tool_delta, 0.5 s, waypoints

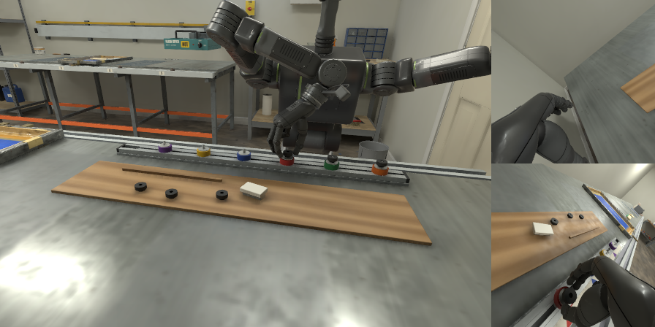R 119 289 704, 0 100 0, -98 0 -22, 31, tips 15 23 124, 24 69 126, 6 69 125, -10 41 62, -22 39 56. L 563 4 580, 0 100 0, 20 0 98, 96, tips 15 12 123, 21 -106 124, 4 -106 125, -13 -107 122, -28 -104 102. Base. Camera 337, 1 42 91, 100 -2 0

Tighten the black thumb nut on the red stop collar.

R500499500500499381499t500501499i500500500m500500500r500500504l500500504 L500500500500500500500 B500500500
